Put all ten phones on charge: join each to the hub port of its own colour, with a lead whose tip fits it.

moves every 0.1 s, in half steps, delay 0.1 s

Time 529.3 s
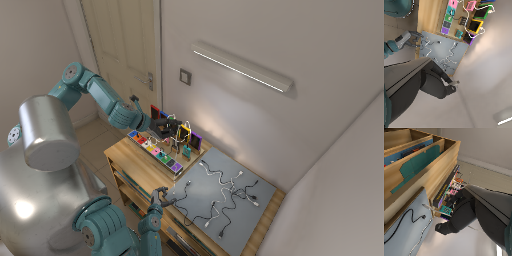C545 R497731367567551554437501578036t515511625i515579625m507543574e492696252 L502635390593500536498400507000t516465624i516444625m506455563e407609419

R510512507477496530500t500503500i500501500m500500501 L500510500
R510512507479496527500m500500501 L500508500
R507510507482498524500 L500506500
R505506503486498517500 L500504500
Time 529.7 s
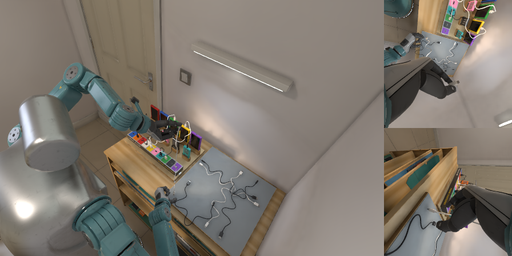C545 R498735368553571545435501576030t515515625i515577625m506543574e507688260 L502637390593500536498400507000t516465624i516444625m506455563e407610419

R503502502492498512500 L500504500
R502502501496500507500
hold
hold
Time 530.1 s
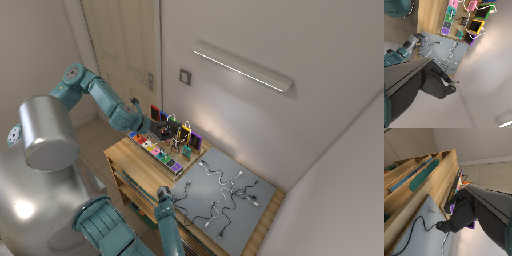C545 R499736368548578541435500576032t515514625i515579625m506543574e511685263 L502638390593500536498400507000t516465624i516444625m506455563e408610419

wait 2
R498502503501504498500t500506500i500495500
R497504505503508495500
R496510507504516493500t500506500i500495500
R495514511507524490500t500505500i500495500
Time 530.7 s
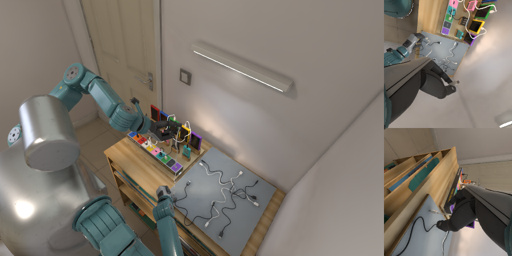C545 R498736369550577540437500578026t515518625i515576625m506543574e509688263 L502638390593500536498400507000t516465624i516444625m506455563e408610419

R494516513508530488500t500504500i500495500
R493516514507532486500t501509498i501492499m500500499
R494516516507532486500t500502500i500499500m499500500
R494518516507532486500
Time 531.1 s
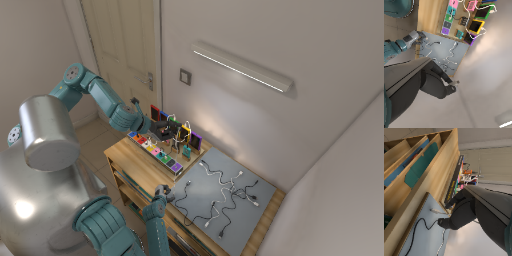C545 R498739371563570533454500589017t516524624i516569625m507543574e496705265 L502638390593500536498400507000t516465624i516444625m506455563e408610419

R494518516509532487500
R493516514509532487500
R494516516507532486500
R494518516506530487500m501500500
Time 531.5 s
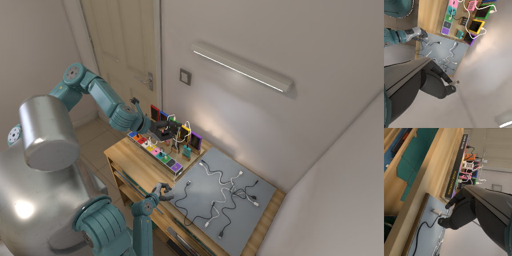C545 R497742374576562520476498597017t515524625i516570625m506543574e477719270 L502638390593500536498400507000t516465624i516444625m506455563e408610419

R497516515508528488500
R501514513508526488500
R509512508504518491500
R516510506502510494500
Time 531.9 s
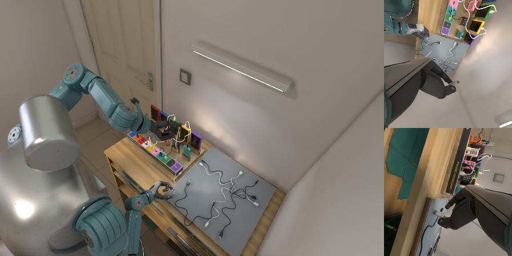C545 R497746376584554506497494600018t515524625i515570625m507543574e461725278 L502638390593500536498400507000t516465624i516444625m506455563e408610419

R518506502 L500500500
R512502501
R507502500
hold
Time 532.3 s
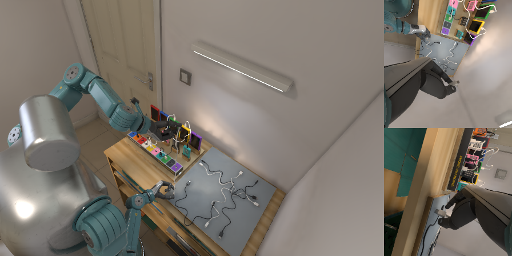C545 R500747377585552502501494600018t515524625i515570625m507543574e460726280 L502638390593500536498400507000t516465624i516444625m506455563e408610419

hold
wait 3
R498500499
hold
hold
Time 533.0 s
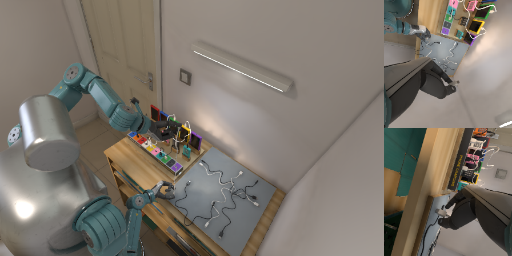C545 R500747377585552502501494600018t515524625i515570625m507543574e460726279 L502638390593500536498400507000t516465624i516444625m506455563e408610419

hold
Rt500506500i500496500
hold
Rt500506500i500495500
Rt500505500i500495500
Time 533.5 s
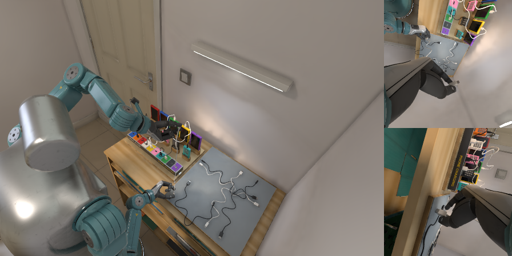C545 R500747377585552502501494600011t515529625i515567625m507543574e460726279 L502638390593500536498400507000t516465624i516444625m506455563e408610419

Rt500505500i500495500
Rt500505500i500495500 Lt501476491
Rt499505500i500495500
Rt500503499i500498499
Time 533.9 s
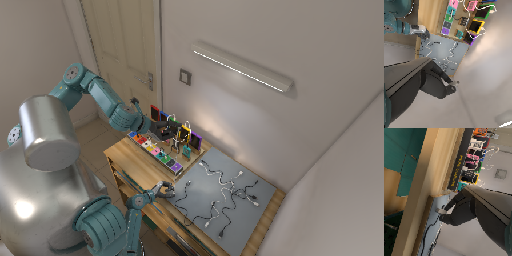C545 R500747377585552502501494600004t515534625i515562626m507543574e460726279 L502638390593500536498400507000t515465624i516444625m506455563e408610419

Rt501507498i501494498m500500498
Rt501510496i501491497m500500497 Lt504476490
Rt501511496i502490497m500500497
Ri502489497m500500497
